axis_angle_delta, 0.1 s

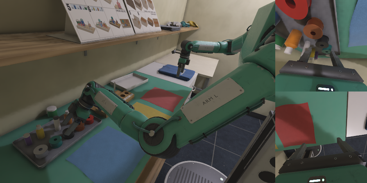R 446 -367 163, 0 0 -100, 0 -100 0, 110. L 721 438 59, 32 55 -77, -86 51 0, 66. Base. Camera 237 743 546, 39 -79 -48, -86 -49 10

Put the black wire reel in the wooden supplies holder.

left position: 0.0 0.0 -0.6
base: 0.0 0.0 0.0
